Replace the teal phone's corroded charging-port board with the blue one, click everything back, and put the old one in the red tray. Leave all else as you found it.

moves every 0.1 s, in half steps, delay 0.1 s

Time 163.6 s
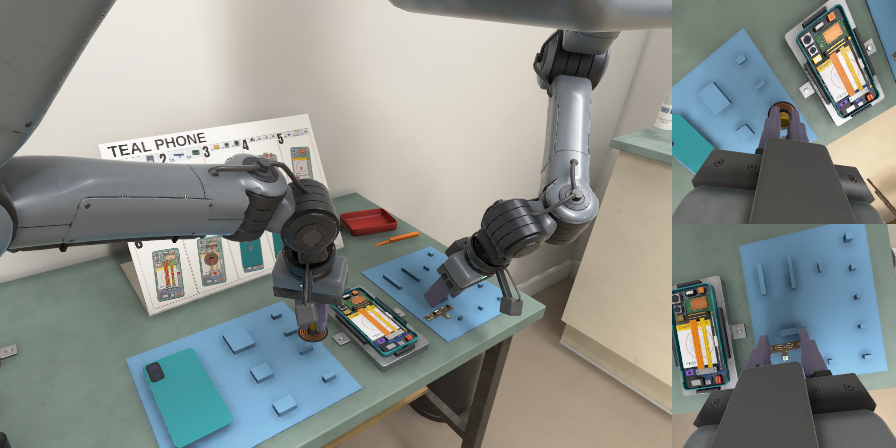C528 R550624417472587541582500557042e599527452 L499616389504597525598500482014e440536317

L586504551
L578508547
L557512535
L535514521
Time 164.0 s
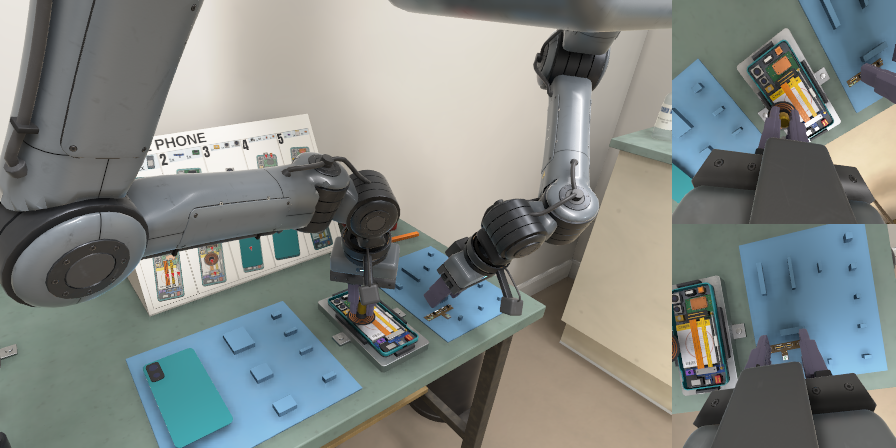C528 R550624417472587541582499557042e599527452 L516617399504597525598500482014e451543326

L515510507
L504502502
hold
hold
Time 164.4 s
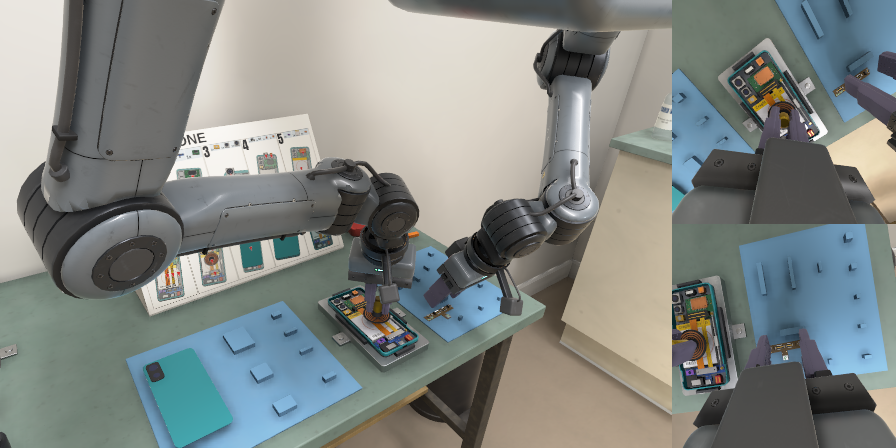C528 R550624417472587541582500557042e599527452 L520619402504597525598500482014e455544330

hold
L499506498
L499512498
L498514501502502499500
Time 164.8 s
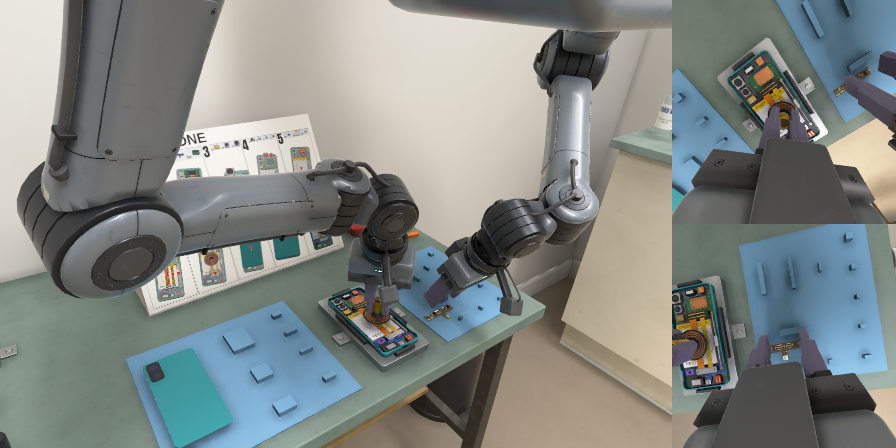C528 R550624417472587541582500557042e599527452 L520620402504597525598500482014e455544330

L500512503
L500510500
L502508499
L500508497
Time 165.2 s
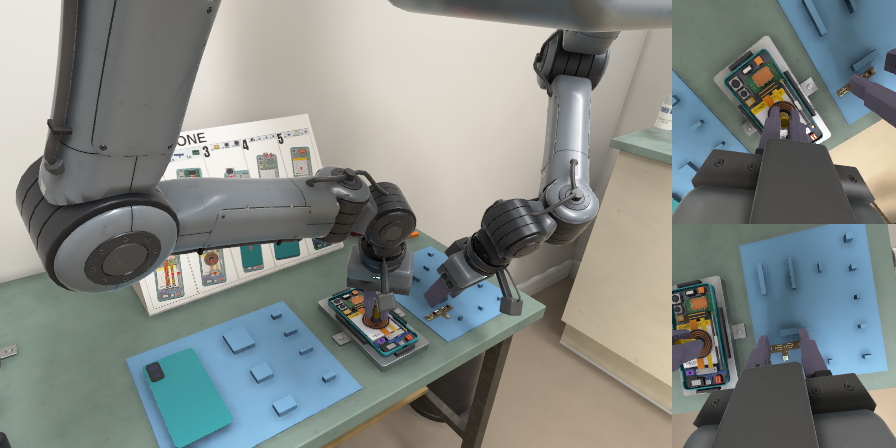C528 R550624417472587541582500557042e599527452 L520622402505596526598500481014e454543331

L499508498e496498508
hold
hold
hold
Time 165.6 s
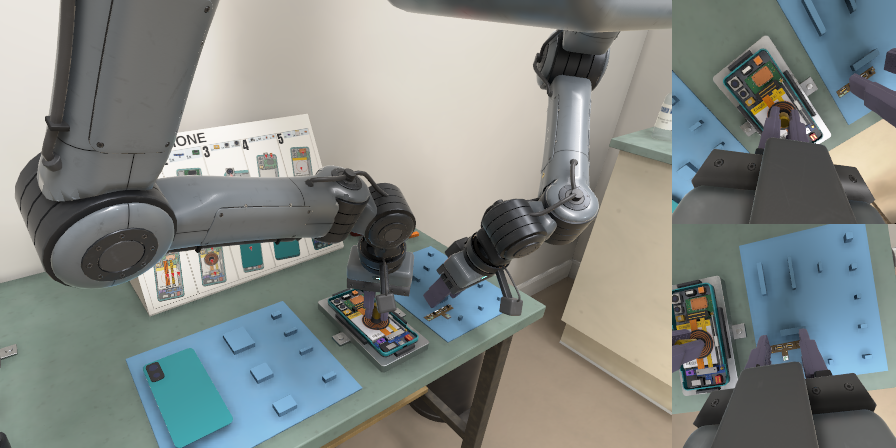C528 R550624417472587541582500557042e599527452 L520622402505596526598500481014e453543332

L500510497502500516500
L505512496505500531500
L505512496505500538500
L504512495506500535500
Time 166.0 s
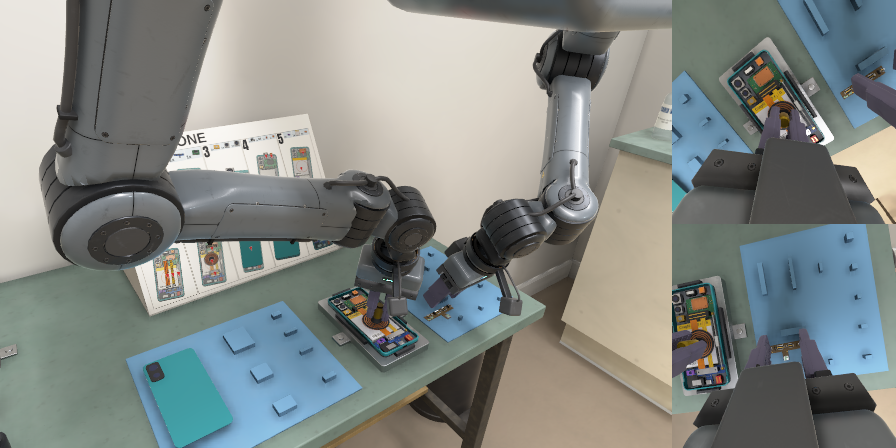C528 R549624417472587541582500557042e599527452 L521622402487595529597519482014e455542341

L502512496504500526500
L502510496502500516500
L500506497
L499500496498500501500
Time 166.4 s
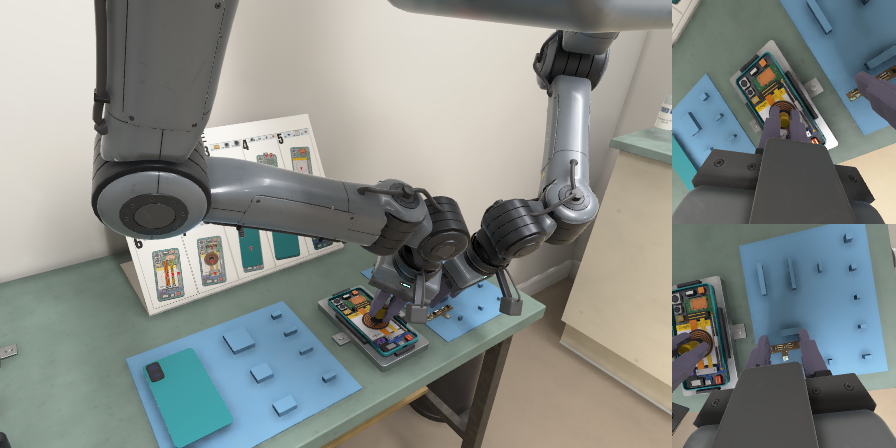C528 R550624417472587541582500557042e599527452 L521622402474591532593532483014e458541349

L496488495
L490476493
L468468483500500497500
L446470473498500494500
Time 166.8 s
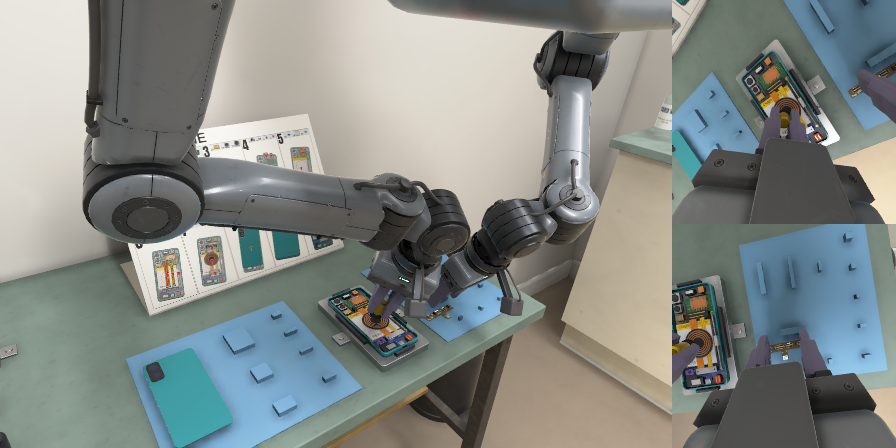C528 R550624417472587541582499557042e599527453 L519618399475592531593531483014e454541345

L423482462499500491500
L414496453499500488500
L409500452498500487500
L409502452496500488500e424448429
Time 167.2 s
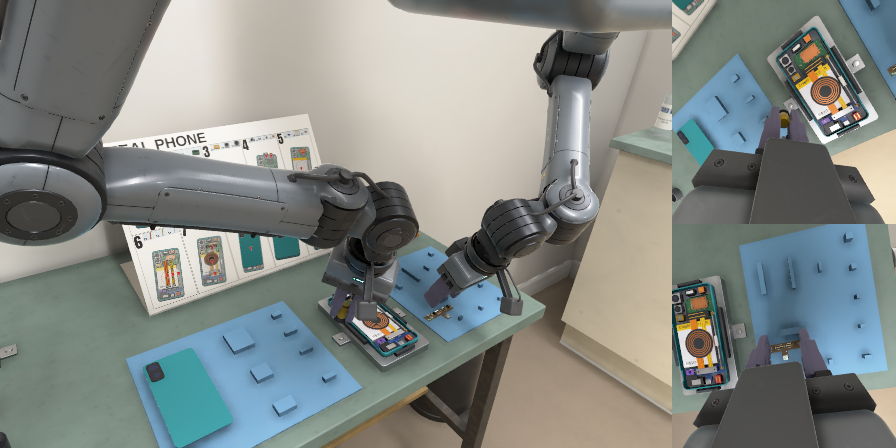C528 R550624417472587541582500557042e599527453 L500615390483594530596523482014e437533330

L410502451498500487500
L409502452498500487500
L408502451498500487500
L410502451498500487500
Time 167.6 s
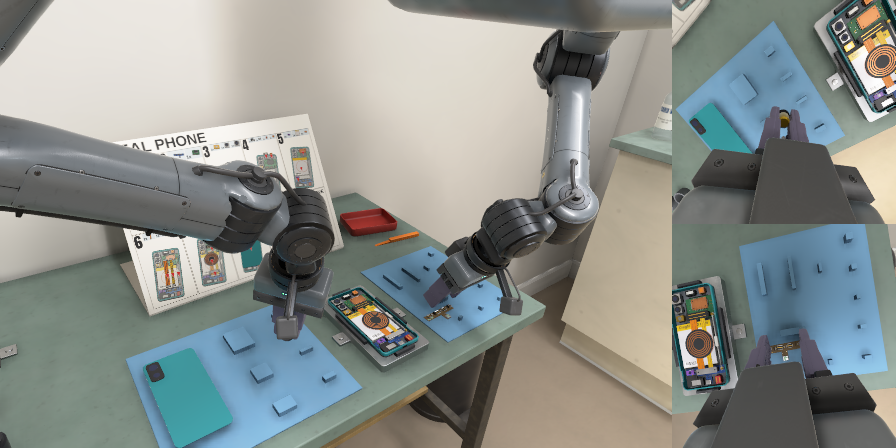C528 R550624417472587541582500557042e599527452 L483615381491595528597514482014e425523319

L410500454498500487500
L409502452496500488500e467430445
L412506453496500488500e476438456
L421512459497500490500e484450460
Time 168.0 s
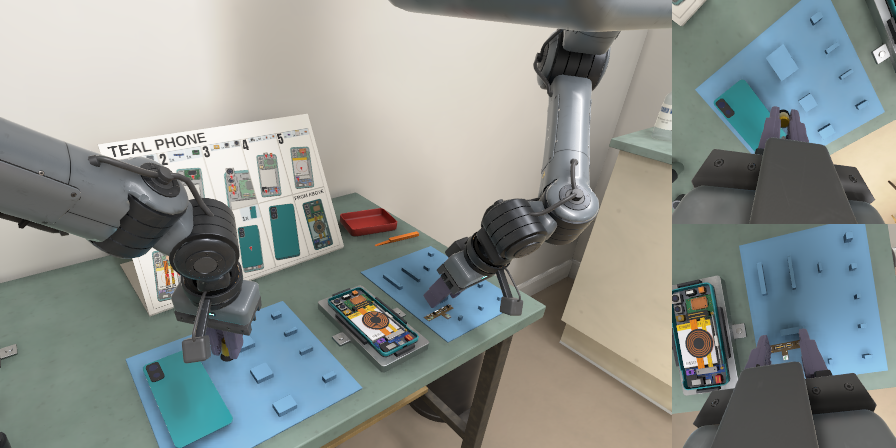C528 R550624417472587541582500557042e599527452 L460616369501597526598503482014e415504303

L442518468500500493500
L464520481
L484514492
hold
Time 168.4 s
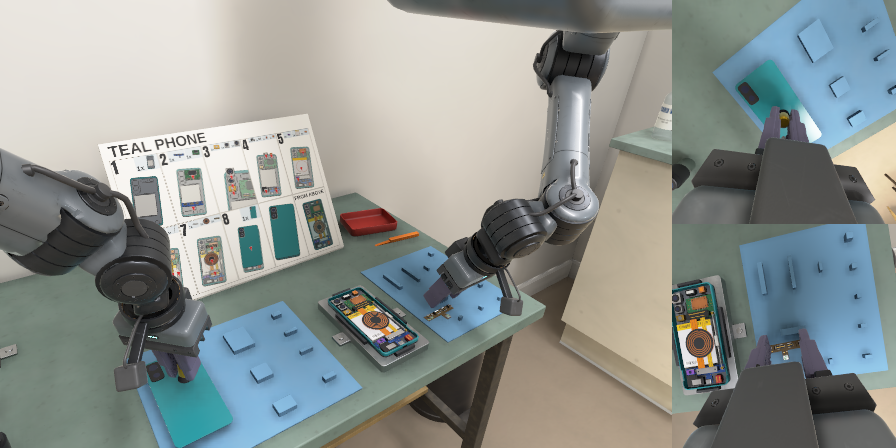C528 R550624417472587541582500557042e599527453 L451619364505596526598500482014e415501299

hold
hold
hold
L500510500499498498500
L500520497
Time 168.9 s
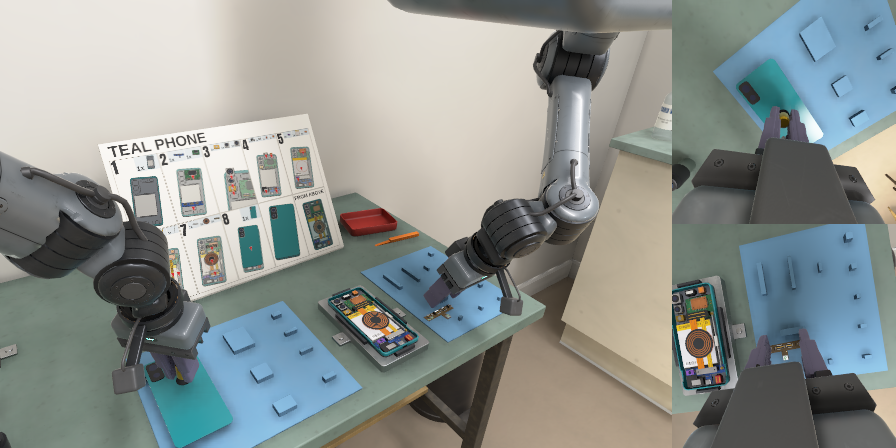C528 R550624417472587541582500557042e599527452 L451620364505597526598500482014e415501299

L500524497
L502524499
L500518500
L500512500
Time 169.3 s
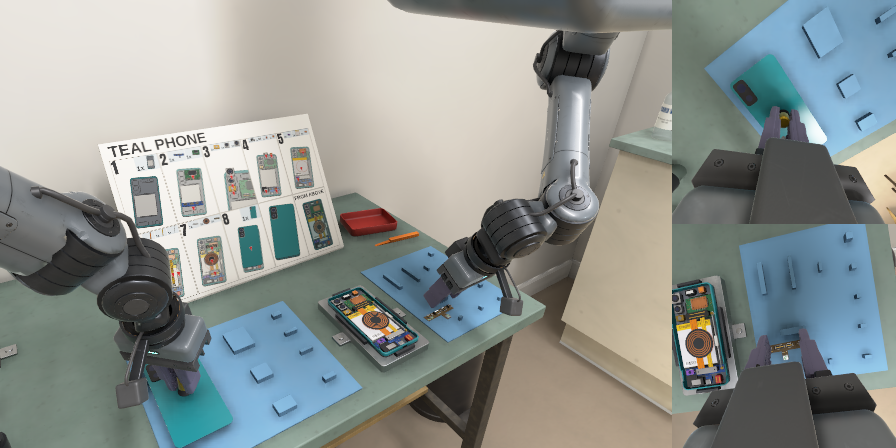C528 R550624417472587541582500557042e599527452 L452625364505597526598499483014e416504300

hold
hold
L499470498
L499438498
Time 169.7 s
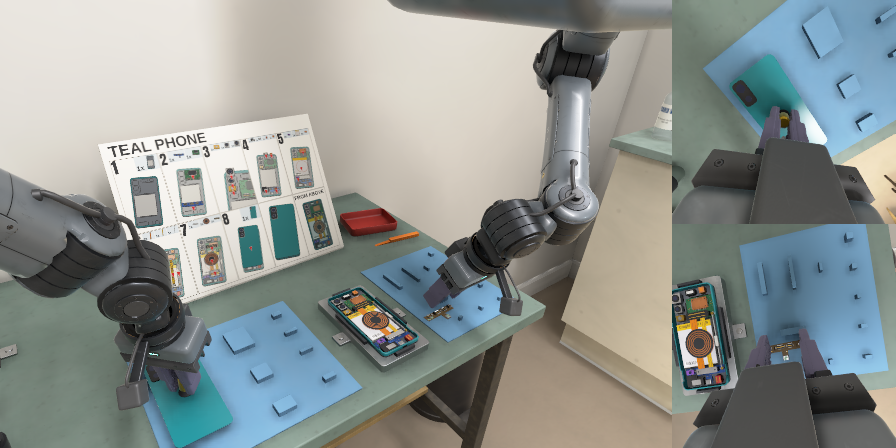C528 R550624417472587541582499557042e599527452 L452623363505597526598499483014e415502299

L498448501
hold
L501498502
hold
